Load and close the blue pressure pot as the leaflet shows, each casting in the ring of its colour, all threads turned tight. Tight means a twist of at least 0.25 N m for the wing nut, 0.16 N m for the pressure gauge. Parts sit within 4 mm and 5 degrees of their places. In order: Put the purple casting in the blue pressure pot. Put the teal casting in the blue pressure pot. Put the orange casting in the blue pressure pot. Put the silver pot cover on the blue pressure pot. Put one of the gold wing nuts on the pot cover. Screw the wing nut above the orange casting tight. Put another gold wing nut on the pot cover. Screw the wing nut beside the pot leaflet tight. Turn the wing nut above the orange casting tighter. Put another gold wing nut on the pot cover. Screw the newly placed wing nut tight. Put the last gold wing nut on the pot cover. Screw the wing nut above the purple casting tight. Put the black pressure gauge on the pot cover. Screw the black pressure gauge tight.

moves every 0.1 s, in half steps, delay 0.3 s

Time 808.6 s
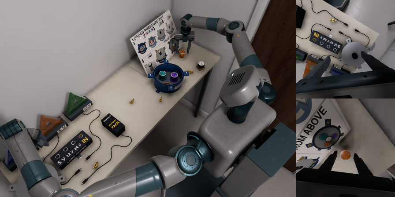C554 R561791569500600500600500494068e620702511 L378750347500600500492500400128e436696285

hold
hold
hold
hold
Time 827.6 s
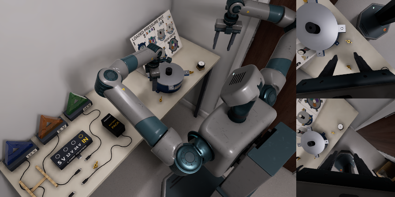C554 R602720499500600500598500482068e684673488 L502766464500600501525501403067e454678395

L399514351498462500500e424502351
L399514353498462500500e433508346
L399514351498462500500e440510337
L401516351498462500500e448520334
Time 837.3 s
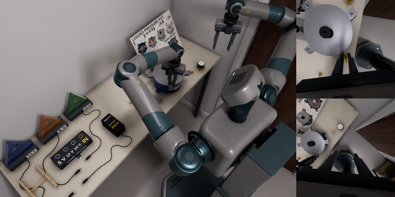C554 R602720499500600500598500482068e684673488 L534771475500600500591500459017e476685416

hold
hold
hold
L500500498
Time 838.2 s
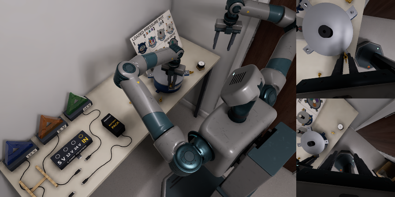C554 R602720499500600500598500482068e684673488 L534773475500600500591500459017e475686416

L500506498
hold
hold
L500498498502498500533
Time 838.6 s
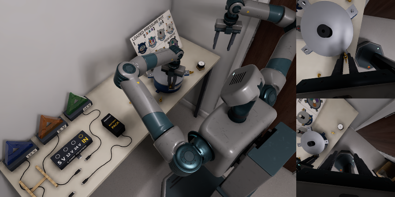C554 R602720499500600500598500482068e684673488 L534774475500600500591500459017e475687416

hold
hold
L499498496500500500500
L497498493
L481500481
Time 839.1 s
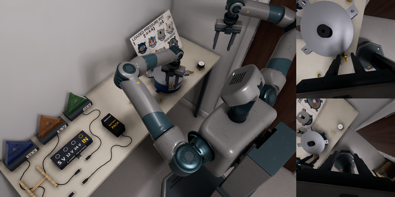C554 R602720499500600500598500482068e684673488 L534774475500600500592500460050e475687416

L460500470
L446500471
L440498485
L443498505
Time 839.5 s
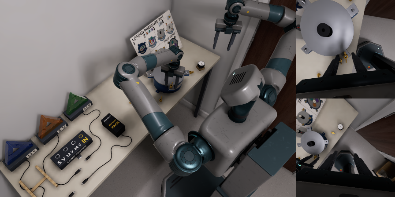C554 R602720499500600500598500482068e684673488 L532775473500600500592500460050e473687415

L453500527
L479498559
L512498583
L539498573e569514551
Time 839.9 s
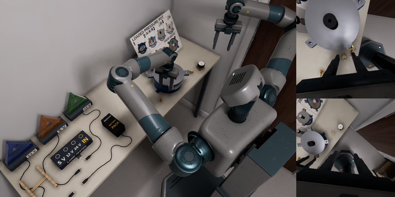C554 R602720499500600500598500482068e684673488 L523775473500600500591500460051e468688411

L556498545e560504542
L558498505e539494524
L551498471
L520498434
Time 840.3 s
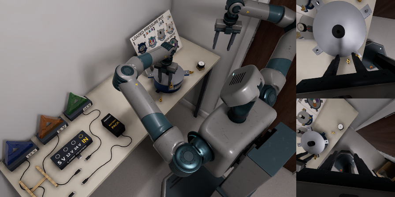C554 R602720499500600500598500482068e684673488 L526775484500600499591500460049e476690417

L490498409
L461498421
L445498451
L441496489
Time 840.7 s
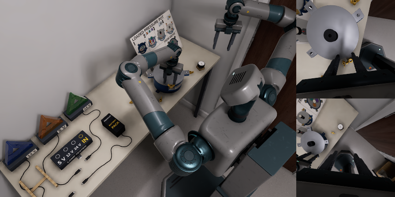C554 R602720499500600500598500482068e684673488 L531775478500600501592501460050e475687416

L450498521
L479498559
L514498583
L541498573
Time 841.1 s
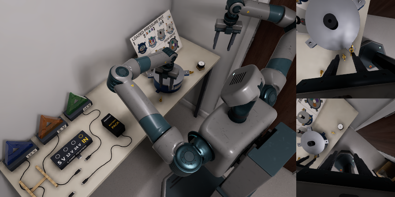C554 R602720499500600500598500482068e684673488 L523775473500600501592500460051e468687411

L556498543
L558500503
L549498471
L520496436
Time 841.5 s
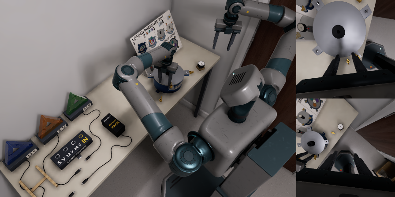C554 R602720499500600500598500482068e684673488 L526775484500600499592500460049e476690417

L487496411
L459498423e440484454
L445498449
L443498489
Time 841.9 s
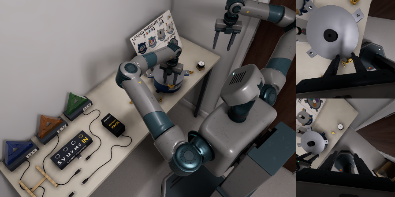C554 R602720499500600500598500482068e684673488 L531775478499600501592501460049e475688416

L450498521
L479498559
L511498585
L539498573
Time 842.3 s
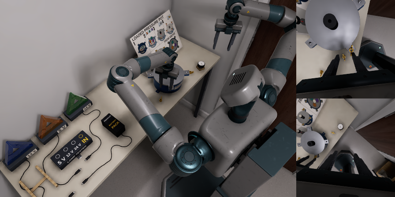C554 R602720499500600500598500482068e684673488 L523775473500600501592500460051e468687411

L556498543
L558498503
L549498471
L520496436
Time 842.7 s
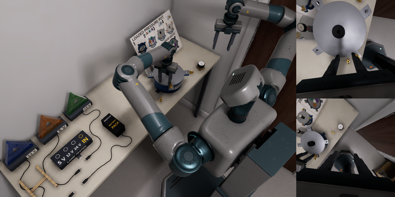C554 R602720499500600500598500482068e684673488 L526775484500600499592500460049e476689417

L489498411
L461498423
L445498451
L443498489
